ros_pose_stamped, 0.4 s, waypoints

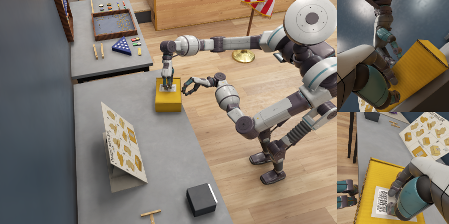R 794 -318 108, -9 8 -99, 55 83 2, 18, tips 21 40 154, 30 76 154, 6 82 157. L 693 -282 47, 80 20 -57, -60 11 -79, 14, tips 22 -41 153, 29 -75 154, 6 -75 154. Base. Camera 1151 1022 1303, -17 -67 -72, -96 27 -2
right_pose: {position: {x: 0.7938, y: -0.3178, z: 0.1079}, orientation: {x: -0.286, y: -0.956, z: -0.027, w: 0.057}}
right_gripper: {position: 0.0177}
right_thumb: {thumb_x: 0.0211, thumb_y: 0.0405, thumb_z: 0.1535}
right_index: {index_x: 0.0296, index_y: 0.0756, index_z: 0.1542}
right_middle: {middle_x: 0.0058, middle_y: 0.0816, middle_z: 0.1568}
left_pose: {position: {x: 0.6932, y: -0.2822, z: 0.0475}, orientation: {x: -0.623, y: 0.631, z: -0.237, w: 0.397}}
left_gripper: {position: 0.0140}
left_thumb: {thumb_x: 0.0216, thumb_y: -0.0406, thumb_z: 0.1530}
left_index: {index_x: 0.0294, index_y: -0.0748, index_z: 0.1544}
left_middle: {middle_x: 0.0061, middle_y: -0.0752, middle_z: 0.1542}
base: {forward: 0.0000, left: 0.0000, turn_left: 0.000}

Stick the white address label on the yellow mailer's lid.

right_pose: {position: {x: 0.7855, y: -0.3174, z: 0.1112}, orientation: {x: -0.289, y: -0.955, z: -0.025, w: 0.065}}
right_gripper: {position: 0.0163}
right_thumb: {thumb_x: 0.0214, thumb_y: 0.0399, thumb_z: 0.1535}
right_middle: {middle_x: 0.0060, middle_y: 0.0783, middle_z: 0.1561}
left_pose: {position: {x: 0.6937, y: -0.2825, z: 0.0468}, orientation: {x: -0.623, y: 0.632, z: -0.237, w: 0.396}}
left_gripper: {position: 0.0152}
left_thumb: {thumb_x: 0.0213, thumb_y: -0.0401, thumb_z: 0.1530}
left_index: {index_x: 0.0302, index_y: -0.0757, index_z: 0.1548}
left_middle: {middle_x: 0.0061, middle_y: -0.0753, middle_z: 0.1541}
base: {forward: -0.0001, left: -0.0001, turn_left: 0.000}
